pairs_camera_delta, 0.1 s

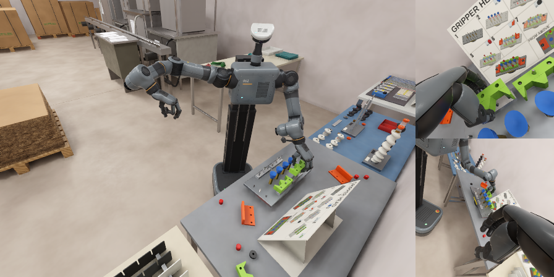R -181 -115 944, -2 80 61, 99 8 -8, 33, tips 17 22 124, 26 71 125, 6 71 124, -13 40 67. L 498 153 1059, -5 79 61, -63 -50 60, 38, tips 16 -20 123, 26 -74 124, 6 -74 124, -14 -42 56. Base. Camera 898, 2 -79 -61

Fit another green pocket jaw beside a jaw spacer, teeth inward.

R: position x=+0 y=+0 z=+0 grip=-1 thumb thumb_x=+0 thumb_y=+0 thumb_z=+0 index index_x=+0 index_y=+0 index_z=+0 middle middle_x=+0 middle_y=+0 middle_z=+0 ring ring_x=+0 ring_y=+0 ring_z=+0 | L: position x=+0 y=+5 z=+4 rotation rx=+0.0 ry=+0.0 rz=+0.1 grip=-15 thumb thumb_x=+4 thumb_y=-31 thumb_z=-9 index index_x=-1 index_y=+16 index_z=-4 middle middle_x=+0 middle_y=+16 middle_z=-5 ring ring_x=+0 ring_y=+0 ring_z=+0 | base forward=+0 left=+0 turn_left=+0.0
